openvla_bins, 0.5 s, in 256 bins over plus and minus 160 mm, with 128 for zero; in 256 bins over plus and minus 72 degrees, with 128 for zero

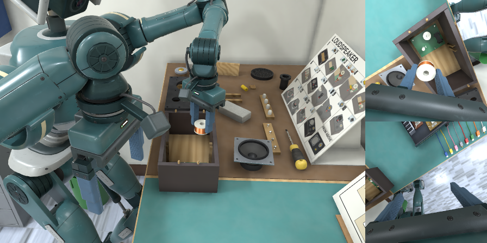R -100 85 486, 0 82 57, -38 53 -76, 110. L 52 7 857, 0 82 58, -69 -42 59, 42. Base. Camera 656, 0 -82 -57

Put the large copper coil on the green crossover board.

128 128 128 128 128 128 255 123 151 123 128 128 128 74 128 128 128
